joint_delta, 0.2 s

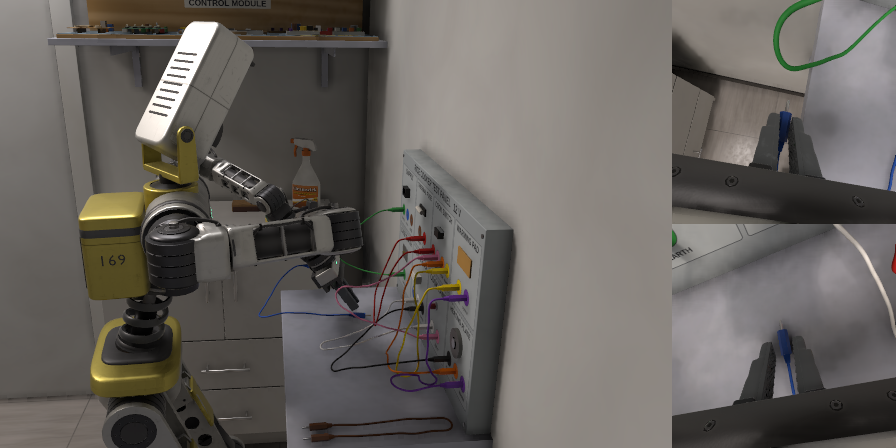R joints 91 -11 -110 87 -120 86 -60, 436 90 41, 55 -16 -82, -27 -96 1, 20. L joints 102 88 -121 138 51 -57 54, 374 297 64, 51 -7 -86, -13 -99 0, 11. Torso joints 421. Base. Camera 93 -1163 685, 22 92 -32, 97 -23 1

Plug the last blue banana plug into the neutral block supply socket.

R478498478478479477505500 L500501500500500500500489 B500500500
